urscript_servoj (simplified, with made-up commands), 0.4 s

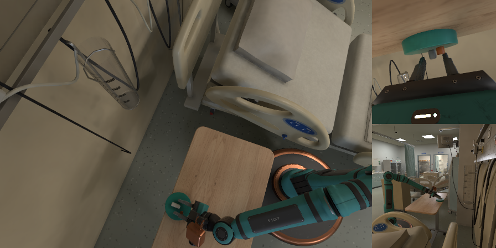R joints -86 -1 122 -89 37 109, 242 668 898, 64 64 -42, -70 71 0, 42. Camera 265 560 1887, 30 -7 -95, -41 -91 -6
servoj([-1.5007, -0.0255, 2.1330, -1.5490, 0.6425, 1.9009])
rq_move(157)

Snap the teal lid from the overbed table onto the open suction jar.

servoj([-1.5001, -0.0251, 2.1328, -1.5479, 0.6415, 1.8998])
rq_move(231)
